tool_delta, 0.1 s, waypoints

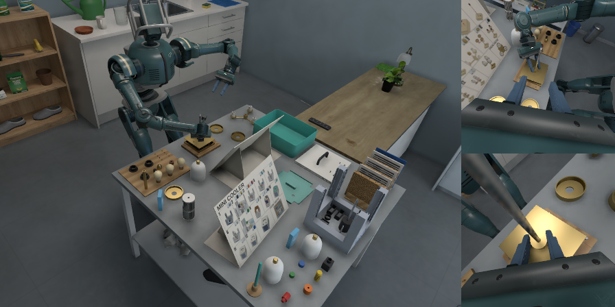R -96 1124 1515, -11 71 69, 99 1 14, 31. L -4 905 1659, -41 64 -64, -84 0 54, 45. Base. Camera 1193, 5 63 77, 100 -8 0

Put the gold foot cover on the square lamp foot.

R494500508500500500470 L500500500 B500500500
